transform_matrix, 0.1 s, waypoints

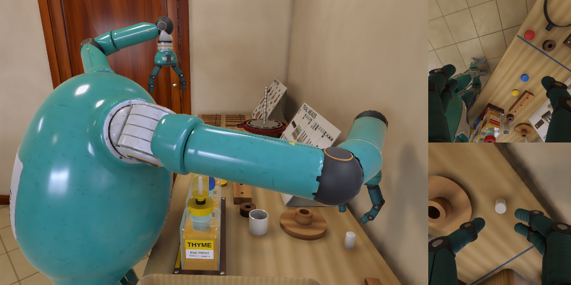R 539 -344 109, 0 0 -100, 34 -94 0, 41, tips 0 -30 145, 12 29 146, -12 29 147. L 312 407 340, 0 0 -100, 100 -5 0, 122, tips 0 70 146, 12 -69 147, -12 -69 147. Base. Camera -109 -770 544, 45 83 -34, 88 -48 0
right matrix: 0.941 0.338 -0.003 0.539 0.338 -0.941 -0.004 -0.344 -0.004 0.002 -1.000 0.109; gripper: 0.041; thumb: 0.000 -0.030 0.145; index: 0.012 0.029 0.146; middle: -0.012 0.029 0.147
left matrix: 0.054 0.999 0.005 0.312 0.999 -0.054 -0.002 0.407 -0.002 0.005 -1.000 0.340; gripper: 0.122; thumb: 0.000 0.070 0.146; index: 0.012 -0.069 0.147; middle: -0.012 -0.069 0.147
base: 0.000 0.000 0.000

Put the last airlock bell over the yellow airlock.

right matrix: 0.941 0.337 0.003 0.540 0.337 -0.941 -0.005 -0.346 0.002 0.006 -1.000 0.095; gripper: 0.042; middle: -0.012 0.029 0.146
left matrix: 0.054 0.999 0.004 0.311 0.999 -0.054 -0.004 0.407 -0.003 0.004 -1.000 0.340; thumb: 0.000 0.070 0.145; middle: -0.012 -0.068 0.147
base: 0.000 -0.001 0.000
